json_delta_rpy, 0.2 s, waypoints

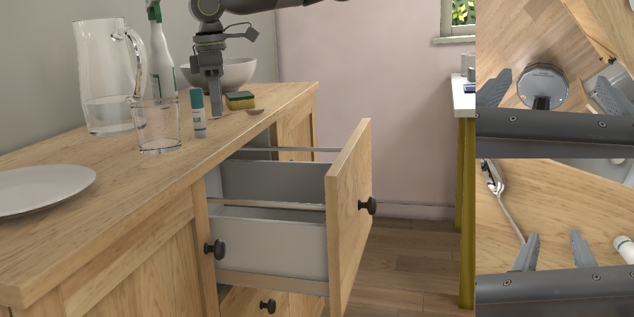R 402 -585 279, 0 1 -100, 38 92 1, 40. L 610 -65 497, 0 0 -100, 0 -100 0, 110. Camera 725 379 462, -33 -90 -28, -92 37 -9

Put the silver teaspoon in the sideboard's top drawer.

{"right": {"position": {"x": -0.6, "y": -0.1, "z": -0.1}, "rotation": {"roll": -0.3, "pitch": -0.1, "yaw": 0.0}}, "left": {"position": {"x": -0.5, "y": -0.1, "z": 0.2}}}
